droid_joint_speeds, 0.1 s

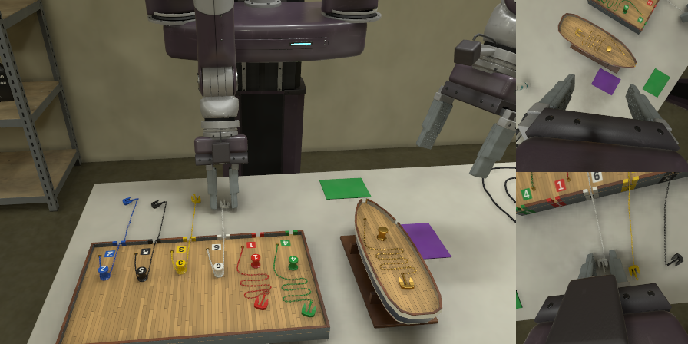R joints -22 22 72 86 19 -23 1, 377 -89 16, 38 2 -92, 5 -100 0, 28. L joints 19 32 25 88 37 38 62, 501 256 181, 19 -33 -93, -92 -38 -5, 94. Torso joints 820. Camera 1048 -43 493, -85 2 -52, 3 100 0

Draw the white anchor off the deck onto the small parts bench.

[0.04, -0.30, -0.18, 0.25, 0.09, 0.21, -0.10, 0.71, 0.00, -0.01, 0.00, 0.01, 0.00, 0.00, -0.01, 0.00, -0.001]
